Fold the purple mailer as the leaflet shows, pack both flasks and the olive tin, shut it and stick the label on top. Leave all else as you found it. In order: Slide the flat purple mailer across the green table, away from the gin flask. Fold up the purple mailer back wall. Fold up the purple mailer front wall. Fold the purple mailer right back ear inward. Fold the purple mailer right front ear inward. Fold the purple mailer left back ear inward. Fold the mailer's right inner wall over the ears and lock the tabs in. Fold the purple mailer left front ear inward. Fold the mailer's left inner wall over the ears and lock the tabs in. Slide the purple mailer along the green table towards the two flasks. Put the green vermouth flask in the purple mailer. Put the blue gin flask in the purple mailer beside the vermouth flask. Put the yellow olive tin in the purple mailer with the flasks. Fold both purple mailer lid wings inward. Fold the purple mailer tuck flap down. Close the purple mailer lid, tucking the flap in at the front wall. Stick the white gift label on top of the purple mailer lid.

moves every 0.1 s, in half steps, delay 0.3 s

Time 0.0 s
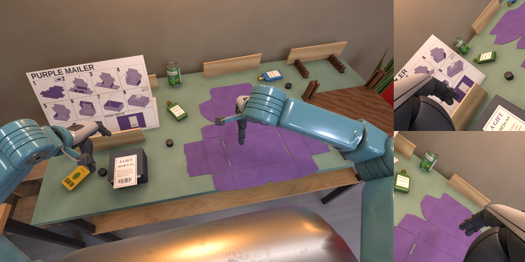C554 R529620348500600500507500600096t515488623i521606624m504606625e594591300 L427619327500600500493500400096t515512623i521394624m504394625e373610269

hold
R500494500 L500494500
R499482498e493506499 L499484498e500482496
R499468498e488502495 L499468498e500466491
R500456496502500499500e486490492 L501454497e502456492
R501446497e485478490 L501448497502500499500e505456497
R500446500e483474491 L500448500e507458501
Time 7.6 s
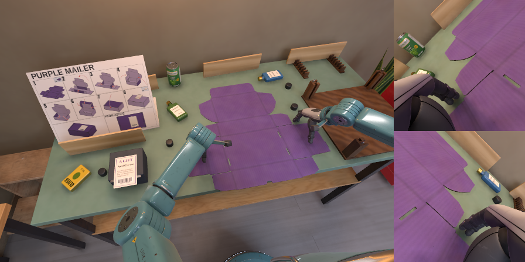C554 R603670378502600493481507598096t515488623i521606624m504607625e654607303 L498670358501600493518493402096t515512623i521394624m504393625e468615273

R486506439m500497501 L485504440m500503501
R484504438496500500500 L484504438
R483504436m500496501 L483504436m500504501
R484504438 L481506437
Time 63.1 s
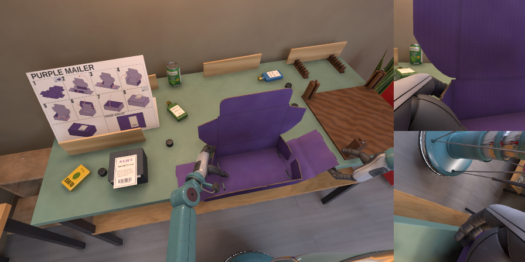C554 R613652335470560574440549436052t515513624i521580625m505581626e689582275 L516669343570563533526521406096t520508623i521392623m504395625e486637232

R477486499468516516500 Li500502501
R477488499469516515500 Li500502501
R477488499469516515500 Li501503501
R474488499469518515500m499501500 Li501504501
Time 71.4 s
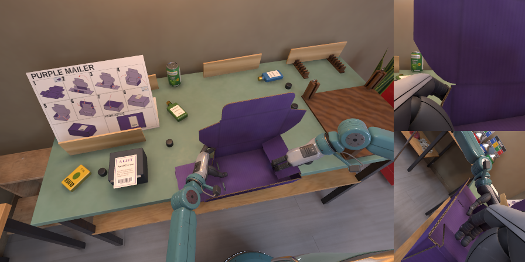C554 R572659333489598517402492480052t516514624i521581625m504581626e661607297 L516667343569561538526528408094t516504623i520396625m504395625e485637231

Ri501486499
hold
hold
Rt499521496m500498499 Li501500500
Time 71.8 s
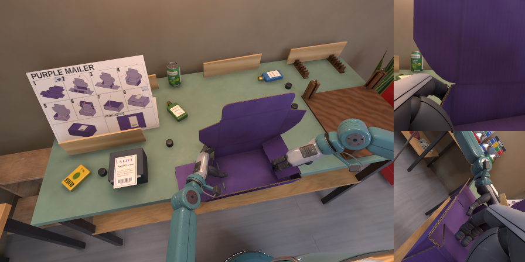C554 R572659333489598517402492481052t516514625i521581625m504580625e661607297 L516667342569561538526527408095t516504624i522394624m504395625e485637231

Ri500485498
Rm500498499
hold
Li500501500
Rm500499500
hold
hold
Rt498520496 Lt498501500
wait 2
Rm500500501
Li501498499
hold
Ri501485499
Rt498520497 Li501498498
Li501497498
Ri500485498 Li501497498
Rm500501500 Li501496498
R502504499498498501500t497520497 L504508500i501496498
R509498500496496514500 L505514497499502503500i501496498
R514490501493496525500t497519497 L505516497t497501500i501496498
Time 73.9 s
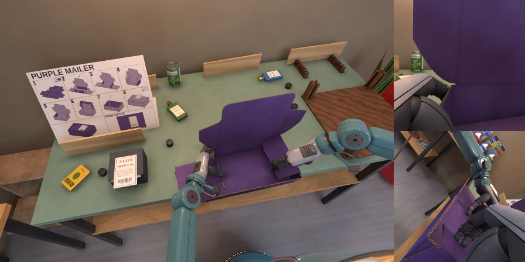C554 R572659333489598517402492481052t515513624i521580626m504580626e661607297 L516667343569561538527527408095t516504624i521395624m504395625e485637231

R517486502494496531500 L507516496i501496498
R517484502494496533500t500514497i500491498
R518482504492498534500t501511498i500496499 Lt493501499
R516486505493498532500t501507499i500501500 Lt492501499i500497498
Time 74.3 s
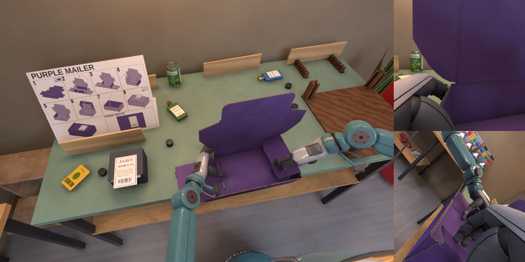C554 R574657332473595512405475480042t513520624i521572625m504581626e666607293 L516668343569562538526527407095t520504624i522394624m504395625e485637231

R513494502497498523500t501503499i500504500 L503512498501500502500t491501499i500496498
R507506501t501499500i500506500 Lt490501499
R498518501502500492500t502496501i500506501
R493526499503500477500t502491501i500506501 Lt489501499
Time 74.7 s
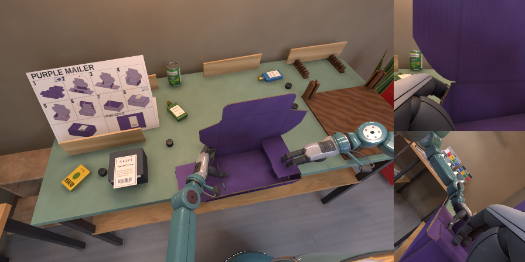C554 R576654333453588507413455481034t513526623i521570624m504581626e668610287 L516668342569562537526527407095t520504624i522393624m504395625e485637231

R487524498506500469500t501489501i500505501 Lt488501499i500497498
R487518498507500468500t500491501i500504501 Li500497498
R491514500508500473500e492482527 Li500497498
R497512502505500481500i500501500 Li500497498
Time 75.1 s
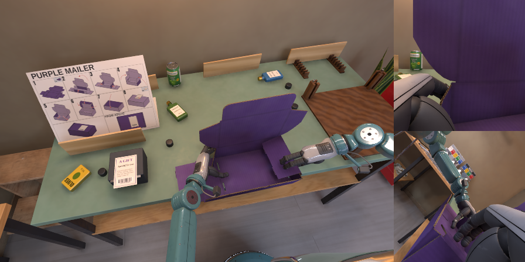C554 R575659332467594510407469479048t515517624i521579625m504581626e666609290 L516668342569562537526527407095t520504624i521393624m504395625e485637231

Lt488501499
hold
Ri500498500m500498499 Lt487501499
hold
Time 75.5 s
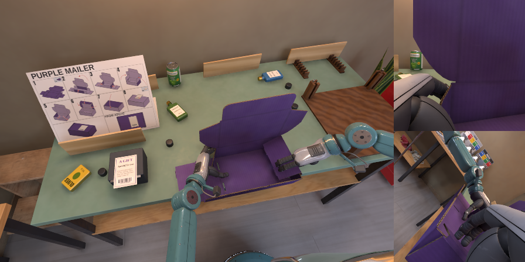C554 R575660332477596513404480478053t515514624i521582625m504582626e665606294 L516668342569562538526527407095t520504624i521393624m504395625e485636231

hold
Ri500497500
hold
R503506501m500497500 Li501497498
Ri500496500 Li501497498
Li501497498
hold
Ri500496500 Li500497498
R502510499501500493500 Li500497498
R503514496501500486500m501497500 Li500497498
R503516496503502485500
R503518498501502486500i500496501m501498500 Li501497498
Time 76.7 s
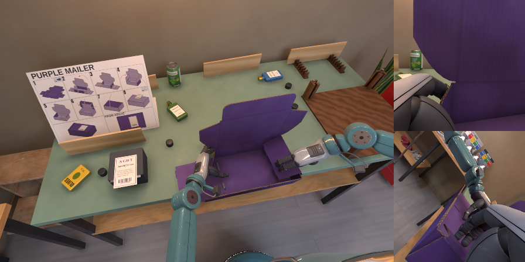C554 R574660332477596513404480478052t515514624i521581625m504581625e665606294 L516668342569561537526527407095t519504624i521393624m504395625e485636231

R506518499 Li501497498
Lt487501499i501498498
Ri501496500 L504512500
hold
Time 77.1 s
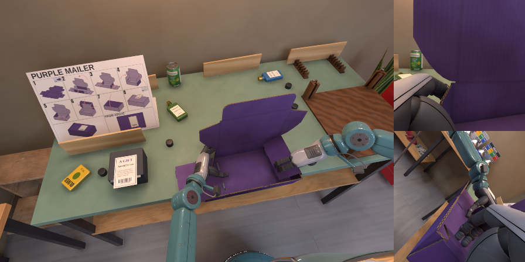C554 R574660332484598515403487479052t515514624i521580626m504580625e664606296 L516668342569561538526527407095t519503624i521393624m504395625e485636231

Li500497498
Rm500499501 Li500497498
Li500497498
Li500497498
hold
Li501497498
Li501497498
Ri501495499 Li501496498
R506518499
R503518498m500498500
R499518498 Lt488501498
R496518497
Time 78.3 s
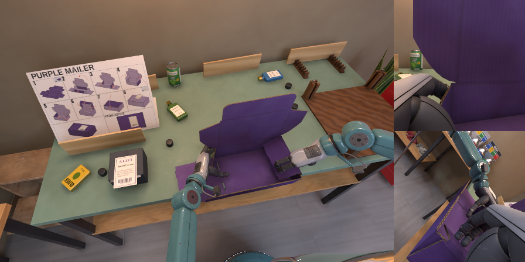C554 R574660332484598515403487480052t515514624i521580625m504581626e664606296 L517668342569561537526527407094t519503624i521393624m504395625e486636231

R497518499 Lt489502498
R500516500i501497501 Li501497498
Lt489502499i501497498
Lt490502499i501497498
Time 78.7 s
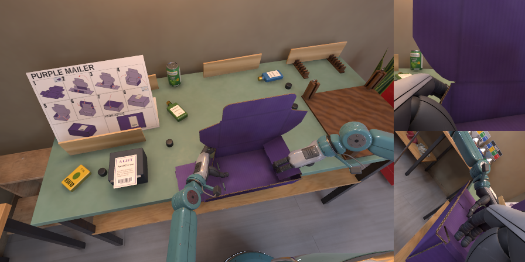C554 R572661332485598515403488480052t515513624i521579625m504580625e663607296 L517668342569561537526527407095t519504624i521393624m504395625e486636231

Rt501502500 Li501497498
Lt491502499i501497498
R504514500500498496500m500500499 Li501497498
R507518501501498490500t501503500i500497500m500500499
R510522501501500486500m500501500 Lt490502499
R513524502502500483500t500503500m500500501 Li500497498
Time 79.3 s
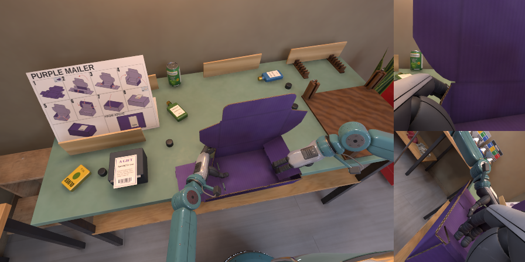C554 R572661332485598515403488479053t515512624i522580625m504580625e662607296 L516668342569562538526527407095t519504623i522393624m504395625e485636231

R514526501501500486500 Li500497498
Li500497498
R513528502i500494500
R513528502500500491500
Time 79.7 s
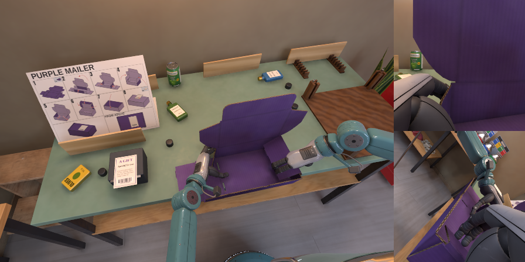C554 R573661332491598516402494479053t515514625i521582625m504581625e661606297 L516668342569562538526527407095t520504623i521393624m504395625e485636231

Ri500493500
Rm500497500
Ri500492500
Li501497498
Rm501497501 Li501497498
Ri500491501 Li501497498
Rt500500499m501496501 Li500498498
Ri500491500 Lt489502499
R513528502t500499499m501497500
R507516501500502488500t499493500i500498500m501504500 Li501497498
R502496499500504488500t499486500i500505500m501511500 Li501497498
R499490498500504488500t500483501i500513501m501518500
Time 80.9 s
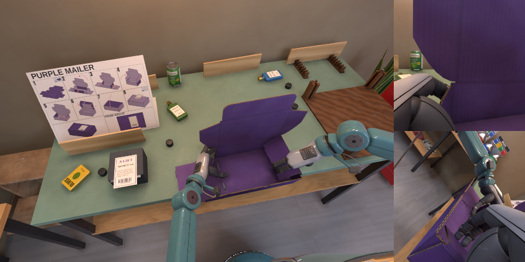C554 R573661332490598516402494479053t515513624i521581626m504581626e662606297 L516668342569562538526527407095t519504623i521393624m504395625e485636231

R499492498501504486500t501485501i500519500m500517500
R501494497503508485500i500517498m499510499 L503512498
R503494498502514487500i500511498
R504496495501518490500i500504499 Li500497498
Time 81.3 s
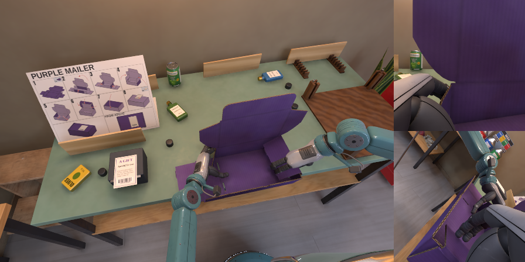C554 R573659331498599517402501482086t515496625i521595627m505597626e660606299 L517668342569562537526527407095t519504623i521394624m504395625e485637231

R504498495500518491500i500499500 Li500497498
R503500494501518493500i500496501
R503500494501520493500 Li501496498
R503500494499522494500i500498501m500497501
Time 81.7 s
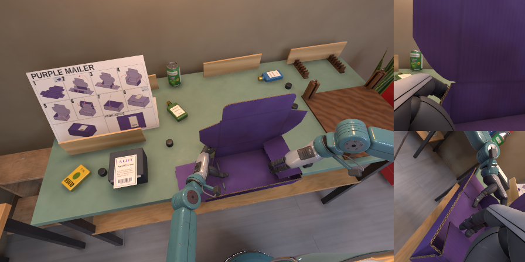C554 R574658330508598518401510493096t515493624i521605625m504603625e660606299 L516668342569562538526527407095t519504623i521394624m504395625e485636231

R502498492500526496500 Lt489501499
R500498488500530496500i500497501m500497501
R500498488499532494500i500497501
R499498489499532494500i500497501
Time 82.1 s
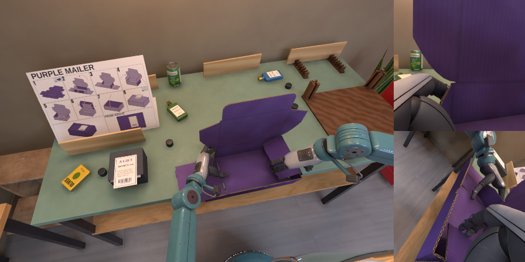C554 R575657328515598516401513510095t515493624i521603625m504602625e659608298 L516668342569562538526527407095t519504623i521393624m504395625e485636231

R499500489497532495500i500497500m500495500
R494500490498532497500m500494500 Lt488501499
R493502488500534500500m499493501 Li500497498
R493504488502534503500m499492501 Li500497498
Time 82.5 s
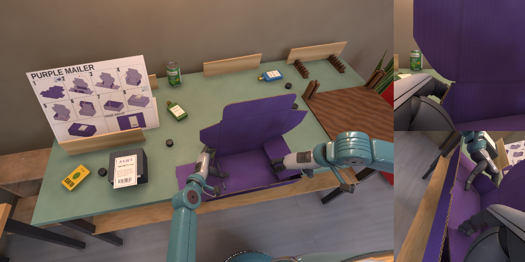C554 R574657325521597510407517532095t515493624i521601626m505605625e656611297 L517668342569561537526527407095t520504623i522393624m504395625e486636231

R495504491502530503500i500501500m499491501 Li500497498
R495504496504524503500i500502500
R498504497504518503500m498490500
R501502497501512502500m497489500 Li500496498
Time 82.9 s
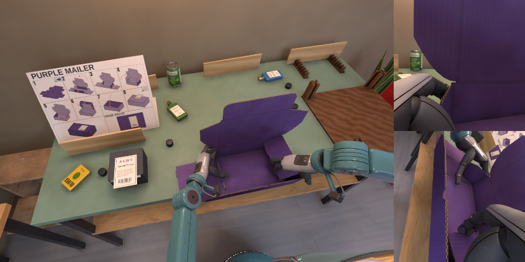C554 R572657323521598506417515553094t515493624i521599625m505605625e653616294 L517668342569561538526527407095t520504623i521393624m504395625e486636231

R502502499
Rm497490500 Lt487501499
hold
Rm497490501
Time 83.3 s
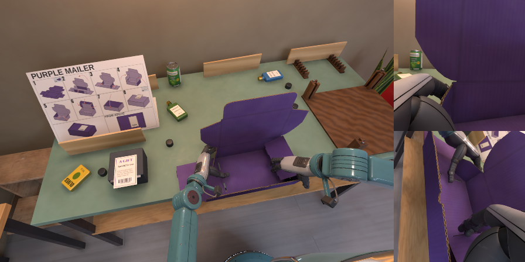C554 R571657322520598505422513561094t515493624i521601625m505603625e652618292 L517668342569561538526527407095t520504623i521393624m504395625e486637231

Rt500502500 Lt486501499
Rt502511501
Rt503523502
Rt503530501m498490500
Rt503527499
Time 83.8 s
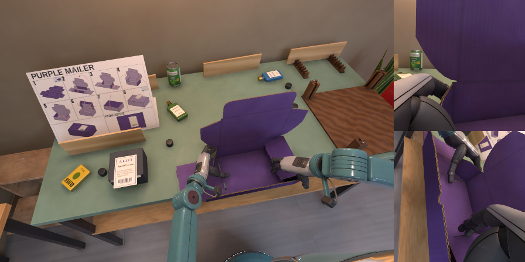C554 R571657322520598505421513561090t516496625i521601625m504602625e652618292 L517668342569561538527527407095t520504624i521393624m504395625e486637231

Rt502518498
Rt502517496 Lt485501499
Rt501517497
Rt500517496
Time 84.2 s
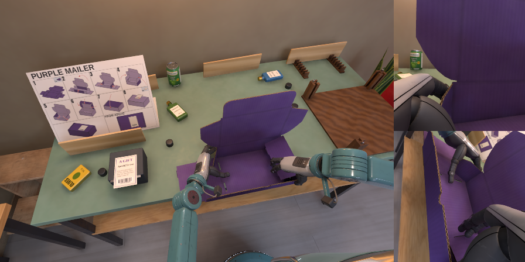C554 R571657322520598505422513561063t520523626i521601625m504602625e652618292 L517668342569561538527527407095t520504624i521393624m504395625e486637231

Rt498511497 Lt485501498
Rt497506498
Rm501493500
Li501497498
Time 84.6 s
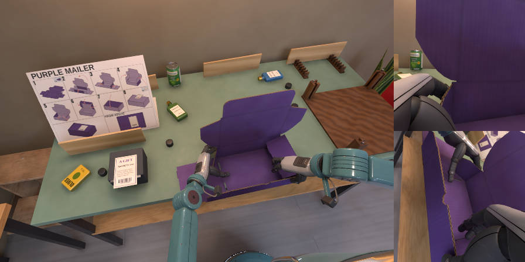C554 R572657322520598505422513561047t521538623i521601625m502599625e652618292 L517668342569561538527527407095t520504624i521393624m504395625e486637231

Li501497498
Lt485501499i501497498
Li501497498
Lt486501499i501497498
Li501497498
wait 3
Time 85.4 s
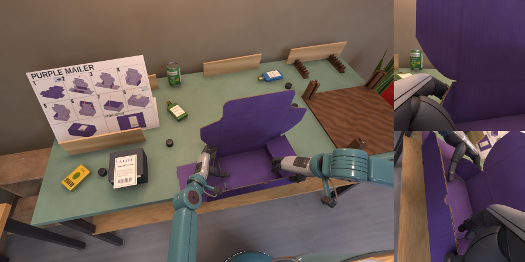C554 R572657322520598505422513561047t520538623i521601625m502598625e652618292 L517668342569561538527527407095t521504624i522393624m504395625e486637231

R500502500494504494500
R499502503490510490500
R500504504487512489500e475498521 Li500497498
R500504504484510488500 Li500497498
R500506504483510486500 Li500497498
R501506506483510486500
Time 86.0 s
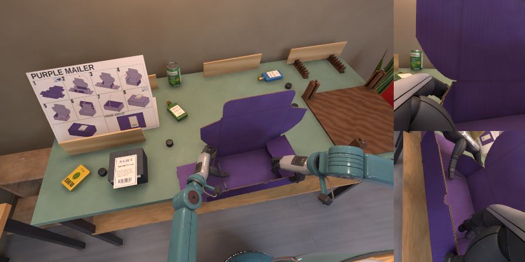C554 R571657322525597499426520564047t520538623i521601625m503599625e648618295 L517668342569561538527527407095t521504624i522393624m504395625e486637231

R503508505483512486500
R505510504483512486500
R506510503487508489500
hold
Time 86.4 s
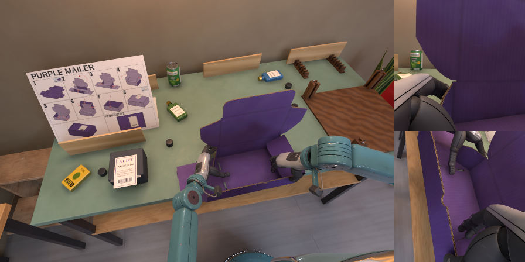C554 R571657322532594487432532566049t519537623i521601625m504599624e642618298 L517668342569561538527527407095t521503624i521393624m504395625e486637231

hold
hold
hold
hold
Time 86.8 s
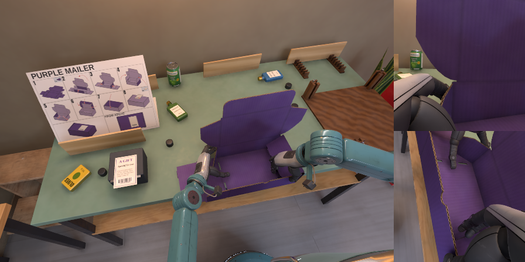C554 R571658322535592481435538566049t520537623i521601625m504601624e640618299 L517668342569561538527527407095t521504624i521393624m504395625e486637231

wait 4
Li501497498
R505504502495502496500
R504506503489500492500
R502506503483498491500
R502506503483498491500
R501506502483498491500 Li500497498
R501506502483500491500 Li500497498
R500504504487500493500m500493500 Li500497498
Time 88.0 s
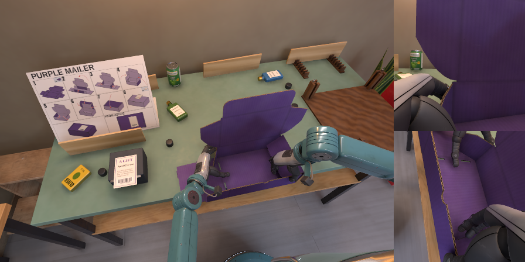C554 R571658323539588475437546562049t520538623i521601625m502602624e636617302 L517668342569561538527527407095t521504624i522393624m504395625e486637231

Rm499496500
R501500502m499498500
hold
hold
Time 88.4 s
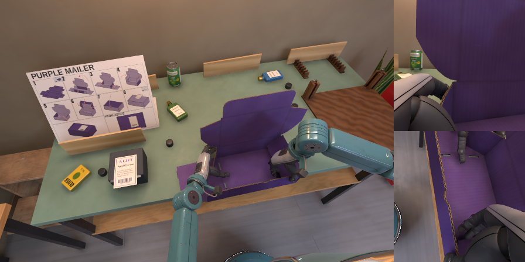C554 R571659323544583467438555557045t519538623i521601625m504597625e633617303 L517668342569561538527527407095t521504624i521393624m504395625e486637231

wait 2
Li501497498
Li501497498
Li501497498
Li500497498
hold
Rt499492500m500499500
Rt498481500m500499500 Li501496498
Rt496470502m499500500
Rt496476503m499500500
hold
